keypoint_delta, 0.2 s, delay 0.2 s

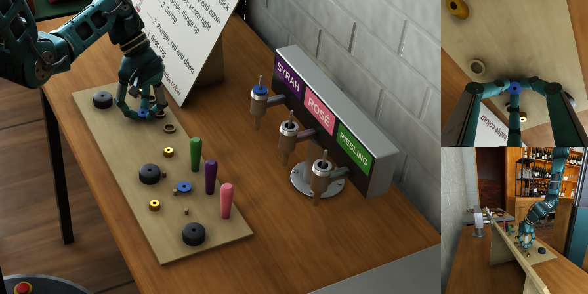R -125 987 1234, 0 100 0, -83 0 56, 22, tips 0 -18 151, 17 10 151, -17 10 151. Base. Camera 1010, 3 66 75, 100 -4 0

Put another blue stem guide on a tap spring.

R519436486487500509512500492t500509496i488493494m510494495 B500500500
